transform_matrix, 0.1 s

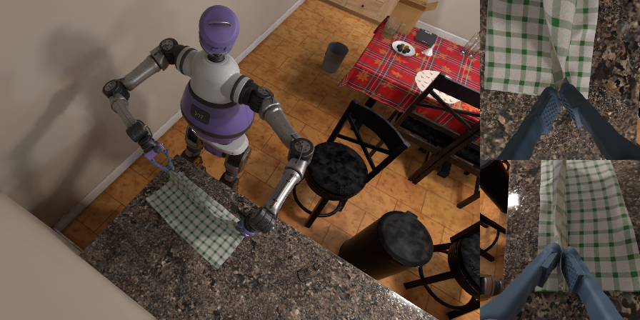R 495 85 143, 3 77 -64, 90 -30 -32, 1. L 537 483 146, -4 -34 -94, -96 -24 12, 2. Camera 927 593 1249, -50 -21 -84, -54 84 11
right matrix: 0.438 0.899 0.028 0.495 0.568 -0.300 0.767 0.085 0.697 -0.320 -0.641 0.143; gripper: 0.001
left matrix: 0.266 -0.963 -0.036 0.537 -0.909 -0.238 -0.341 0.483 0.320 0.124 -0.939 0.146; gripper: 0.002

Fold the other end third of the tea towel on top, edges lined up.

right matrix: 0.437 0.899 0.027 0.495 0.568 -0.300 0.767 0.085 0.698 -0.320 -0.641 0.143; gripper: 0.000
left matrix: 0.267 -0.963 -0.036 0.537 -0.909 -0.239 -0.341 0.483 0.320 0.124 -0.939 0.146
